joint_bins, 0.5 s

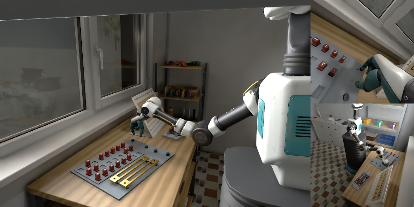R joints 45 13 70 3 -75 12, 654 -366 81, 0 0 -100, 96 -29 0, 23, tips 15 20 125, 15 73 126, 6 43 74, -10 40 66, -21 39 59. Torso joints 287. Base. Camera 217 627 544, 30 -92 -25, -95 -32 2

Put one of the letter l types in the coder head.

169 92 52 89 162 147 59 128 128 128 128 128 128 128 128 128 128 128 128 128 128 128 128 128 128 128
